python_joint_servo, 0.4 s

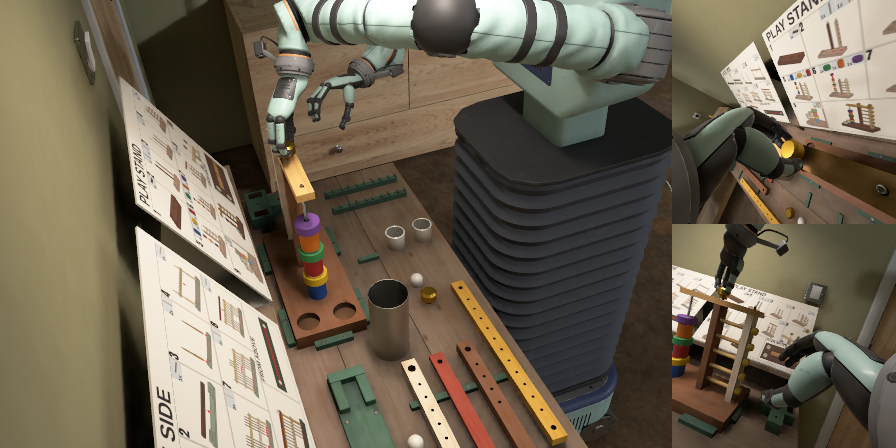R joints 9 60 -31 137 7 -46 102, 418 -165 210, 46 54 -71, 86 -8 50, 46, tips 12 10 105, 18 69 105, 4 68 105. L joints 112 24 -97 72 124 -118 163, 549 38 307, 0 0 -100, -55 -83 0, 25, tips 13 -20 104, 18 -58 105, 4 -58 105. Torso joints 309. Base. Camera 691 941 882, -18 -75 -64, -95 30 -9
right.servo_j([0.151, 1.039, -0.539, 2.397, 0.131, -0.811, 1.785])
right.gripper.move(0.046)
right.move_thumb(0.012, 0.010, 0.105)
right.move_index(0.018, 0.069, 0.105)
right.move_middle(0.004, 0.068, 0.105)
left.servo_j([1.950, 0.423, -1.686, 1.255, 2.171, -2.062, 2.843])
left.gripper.move(0.025)
left.move_thumb(0.013, -0.020, 0.104)
left.move_index(0.018, -0.058, 0.105)
left.move_middle(0.004, -0.058, 0.105)
torso.move(0.309)
base.move(0.000, 0.000, 0.000)

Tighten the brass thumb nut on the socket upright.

right.servo_j([0.151, 1.038, -0.540, 2.399, 0.131, -0.814, 1.785])
right.move_thumb(0.013, 0.009, 0.105)
right.move_index(0.018, 0.068, 0.105)
left.servo_j([1.811, 0.619, -1.494, 1.551, 1.765, -1.833, 2.326])
left.gripper.move(0.005)
left.move_thumb(0.014, -0.036, 0.100)
left.move_index(0.017, -0.048, 0.102)
left.move_middle(0.003, -0.053, 0.103)
